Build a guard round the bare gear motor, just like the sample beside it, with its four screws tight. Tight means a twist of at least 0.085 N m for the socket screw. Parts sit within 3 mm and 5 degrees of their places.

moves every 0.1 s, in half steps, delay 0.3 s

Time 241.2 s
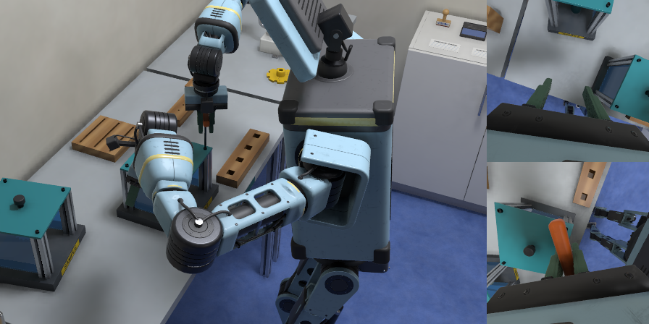C539 R479772622500600499599500512017e507692690 L441766548470595507524501597061e481727472

R500492500
R500488500
R500490500
R500494500
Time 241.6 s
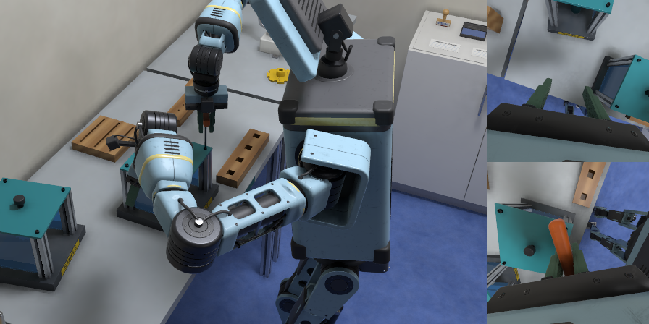C539 R480771622500600499599500512017e508692690 L441766548470595507524501597061e481727472

hold
R500496500
R500490500500496500500
R500484500500490500500
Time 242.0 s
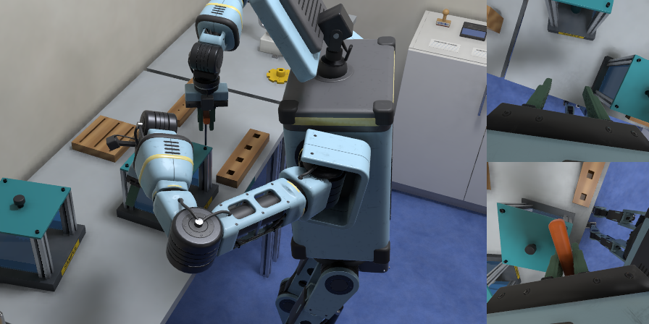C539 R480770622500600499599500512017e508691690 L441766548470595507524501597061e481727472

R498480501500474500500
R498478501500454500500
R498486504500434500500
R498494504500420500500e495518511
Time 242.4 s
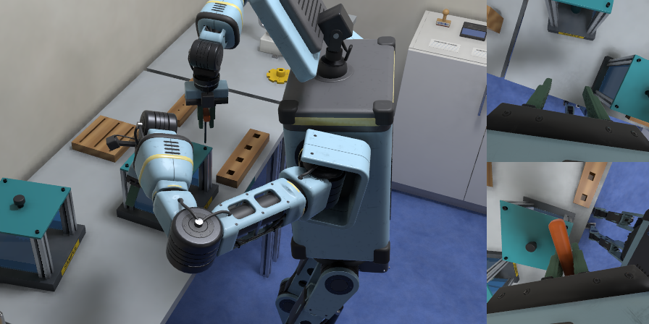C539 R480766622500600499598501521017e509691691 L441766548470595507524501597061e481727472

R498498504502414499500
R496498505501412502500
R496500505500410500500
R499502506500410500500e495520506
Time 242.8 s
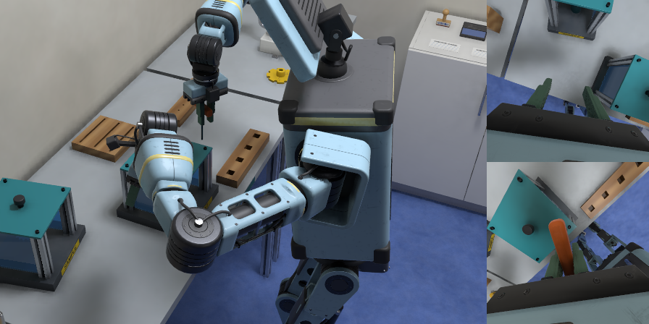C539 R479764623500600499572500570017e508695693 L441766548470595507524501597061e481727472

R498502504500412500500
R498500504500410500500
R498500504500410500500
R496500505501410502500e496516505
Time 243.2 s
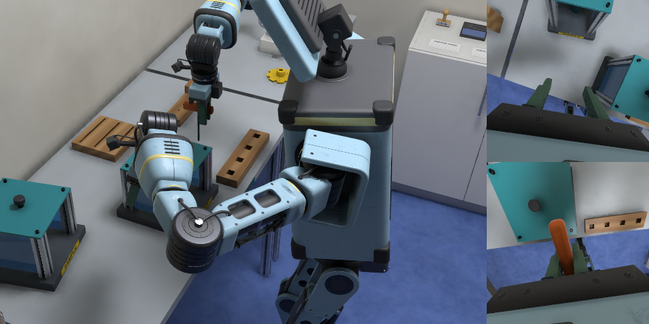C539 R479764624500600499513501599017e507700695 L441766548470595507524501597061e481727472

R496500505501412502500
R498500504500412500500
R498500504500410500500e495516503
R496500505501410502500
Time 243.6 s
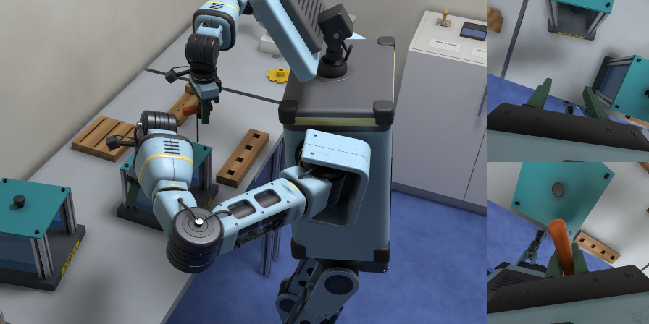C539 R478764625500600500449500586017e505704696 L441766548470595507524501597061e481727472

R498500504501410502500
R498500504500410500500
R498500504502410499500e497514502
R496500505502410499500
